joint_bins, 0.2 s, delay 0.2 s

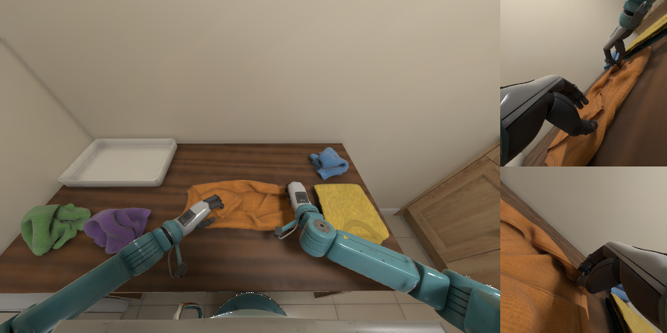R joints 25 38 -63 119 -32 -68 79, 475 -143 828, 50 1 -87, 87 0 50, 0, tips 17 44 122, 22 57 125, 4 53 124. L joints 0 46 -37 124 -5 -18 36, 399 113 835, 45 -36 -82, -65 50 -58, 37, tips 15 -21 124, 21 -73 125, 4 -73 125. Torso joints 301. Base. Head 0 49. Camera 149 0 1353, 66 0 -75, 0 -100 0

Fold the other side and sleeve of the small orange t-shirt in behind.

128 128 128 128 128 128 128 0 128 128 128 128 128 128 128 128 128 130 125 126 127 127 126 127 97 128 128 128 128 128 128 128 128 128 128 128 128 128 128 128
